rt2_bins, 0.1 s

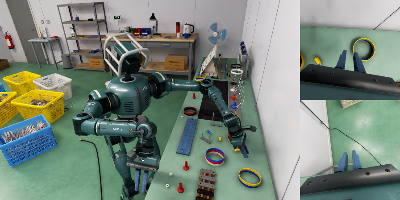R 630 -286 274, 30 -40 -87, -77 -64 2, 15. L 664 339 106, 44 22 -87, 44 -90 -1, 22. Base. Camera 1068 -491 887, -75 46 -47, 55 83 -6

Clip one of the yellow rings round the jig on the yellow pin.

0 128 128 128 128 128 128 220 130 124 126 128 127 125 203 128 128 128
